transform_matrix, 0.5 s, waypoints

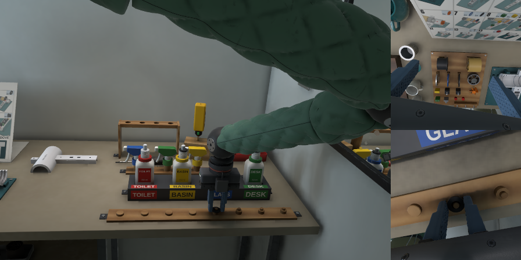R 582 -502 831, 0 0 -100, 19 -98 0, 25. L 716 569 1107, 0 0 -100, 0 -100 0, 110. Base. Camera -257 -467 1383, 93 5 -35, 8 -99 7
right matrix: 0.982 0.187 0.004 0.582 0.187 -0.982 -0.002 -0.502 0.004 0.002 -1.000 0.831; gripper: 0.025
left matrix: 1.000 -0.001 -0.002 0.716 -0.001 -1.000 -0.001 0.569 -0.002 0.001 -1.000 1.107; gripper: 0.110
base: 0.000 0.000 0.000

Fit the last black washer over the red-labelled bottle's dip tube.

right matrix: 0.982 0.187 0.004 0.586 0.187 -0.982 -0.002 -0.493 0.004 0.003 -1.000 0.864; gripper: 0.000
left matrix: 1.000 -0.001 -0.003 0.717 -0.001 -1.000 -0.001 0.569 -0.003 0.001 -1.000 1.107
